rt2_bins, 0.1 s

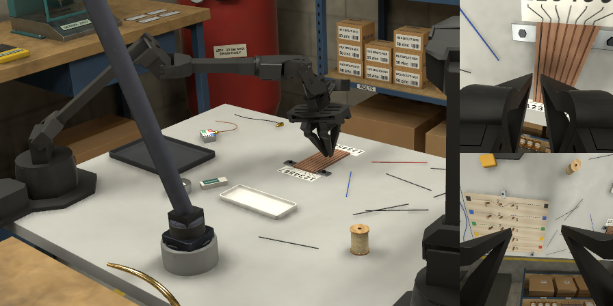R 331 -374 1137, -3 4 -100, -7 100 4, 66. L 481 13 891, 14 -19 -97, 9 98 -18, 10. Camera -846 -836 1565, 70 60 -39, 62 -78 -7

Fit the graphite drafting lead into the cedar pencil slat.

0 128 128 128 128 128 128 0 126 129 144 127 127 128 141
